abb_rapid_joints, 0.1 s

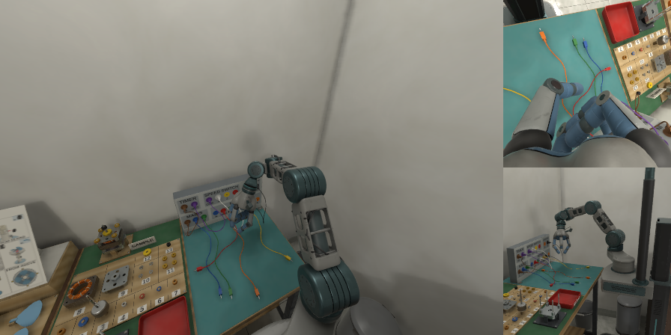R joints 59 -50 33 82 -73 64 33, 496 -14 180, -21 45 -86, 90 43 0, 21, tips 0 -22 158, -23 0 94, 0 18 157, 17 0 122. Torso joints 587. Base. Camera 23 126 762, 79 -35 -51, -41 -91 0
MoveAbsJ [59.1,-50.3,33.5,82.5,-73.1,64.2,32.9], vmax, fine, tool0;
g_MoveTo 21.1;
Set_thumb [0.0,-22.2,157.7];
Set_index [-22.8,0.0,93.8];
Set_middle [0.0,17.9,156.9];
Set_ring [17.2,0.0,122.1];
Set_torso [587.5];
Set_base [0.0,0.0,0.0];

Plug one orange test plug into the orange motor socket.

MoveAbsJ [56.2,-49.1,34.7,85.7,-71.9,68.9,18.8], vmax, fine, tool0;
g_MoveTo 21.4;
Set_thumb [0.0,-22.0,157.6];
Set_index [-23.7,0.0,98.5];
Set_middle [0.0,18.0,156.9];
Set_ring [24.2,0.0,108.2];
